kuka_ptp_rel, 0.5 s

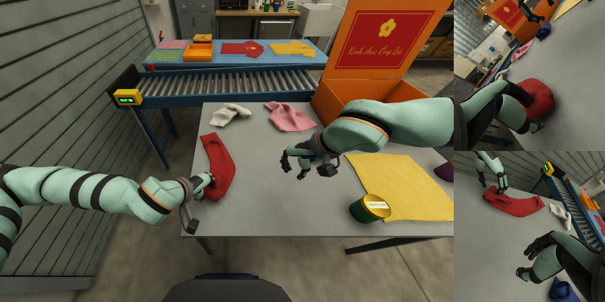R joints 128 82 -115 131 -108 55 -154, 437 -185 110, -22 -14 -97, 79 55 -26, 26, tips 12 20 104, 17 59 105, 3 59 105. L joints 73 58 -73 141 53 -86 99, 417 64 30, 10 -6 -99, -84 52 -12, 34, tips 12 -16 104, 17 -63 105, 3 -62 105. Torso joints 150. Base. Head 0 36. Camera 211 0 475, 64 0 -77, 0 -100 0

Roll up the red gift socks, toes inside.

R: GRIP(25.9)
L: PTP_REL {A1 -2.22, A2 -0.34, A3 -0.53, A4 -0.55, A5 -4.03, A6 1.21, A7 -0.39}
L: GRIP(34.2)
